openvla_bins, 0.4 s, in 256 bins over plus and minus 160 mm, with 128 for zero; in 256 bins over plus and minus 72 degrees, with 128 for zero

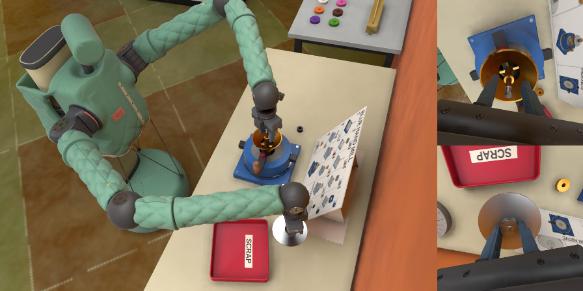R 236 268 1198, 12 59 80, -7 -80 60, 31. L 180 -41 1365, 12 58 80, 60 60 -53, 41. Base. Camera 1288, -12 -59 -80

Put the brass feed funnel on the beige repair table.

140 195 150 130 137 141 1 130 139 144 128 128 128 3 128 128 128
